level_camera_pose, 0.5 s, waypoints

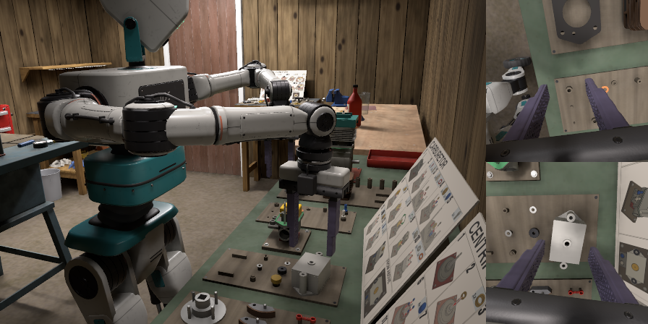R 130 391 728, -1 100 0, 86 0 -51, 69. L 104 384 1179, 0 100 0, 93 0 -36, 58. Base. Camera 480, -1 28 96, 100 3 0
R532598432499600500586500449069 L526596545500600500593500464058 B500500500

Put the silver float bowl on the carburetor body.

R532600432500600499586500449069
